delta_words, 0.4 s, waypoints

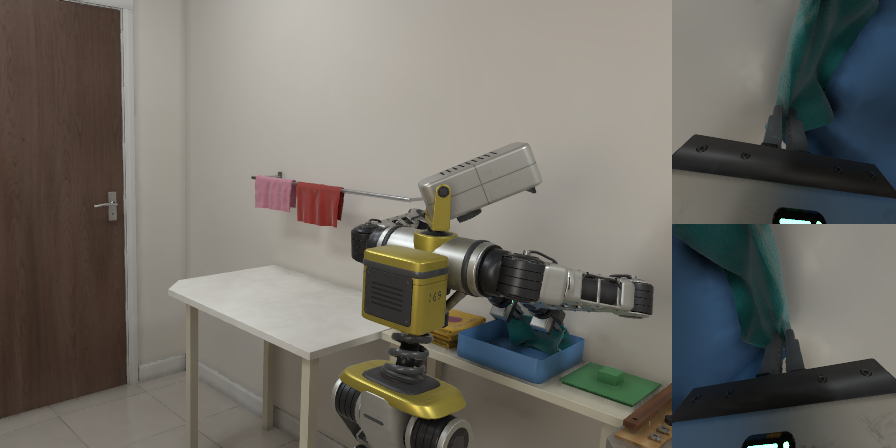R 669 544 1676, 60 57 56, 41 -82 39, 6. L 580 543 1768, 60 57 57, -41 82 -39, 7. Base. Camera 649, 1 16 99, 100 -4 0

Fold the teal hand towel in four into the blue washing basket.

R left 11 down 11 near 10 tipnear 1 tipleft 1 close 2 L left 11 down 11 near 10 tipnear 1 tipleft 1 close 3 B500500500
